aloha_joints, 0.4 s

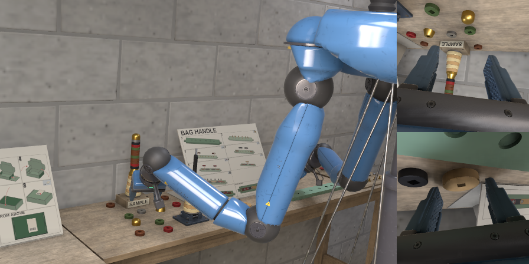R joints 42 17 81 38 -81 -67, 558 -460 27, 60 28 -75, -42 91 0, 61. L joints 26 6 113 37 -89 -47, 553 300 129, 62 -36 -69, 50 87 0, 63. Torso joints 617. Base. Camera -514 1198 622, 68 -71 -20, -71 -70 8
[0.457, 0.107, 1.965, 0.639, -1.551, -0.820, 0.67, 0.730, 0.296, 1.419, 0.670, -1.418, -1.167, 0.65, 0.617, 0.000, 0.000, 0.000]

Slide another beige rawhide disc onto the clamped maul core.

[0.457, 0.107, 1.965, 0.639, -1.551, -0.820, 0.67, 0.725, 0.295, 1.400, 0.670, -1.398, -1.175, 0.65, 0.617, 0.000, 0.000, 0.000]
